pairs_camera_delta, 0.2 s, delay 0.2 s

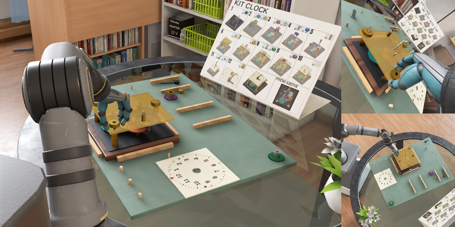R -141 24 1071, -3 88 48, 71 -32 63, 33, tips 12 16 104, 20 62 106, 5 62 105. Base. Camera 649, 3 -87 -49

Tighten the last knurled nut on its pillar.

position x=+0 y=+0 z=-1 rotation rx=+1.8 ry=-42.7 rz=-23.9 grip=+1 thumb thumb_x=+0 thumb_y=-1 thumb_z=+0 index index_x=+0 index_y=+0 index_z=+0 middle middle_x=+0 middle_y=+0 middle_z=+0 | base forward=+0 left=+0 turn_left=+0.0
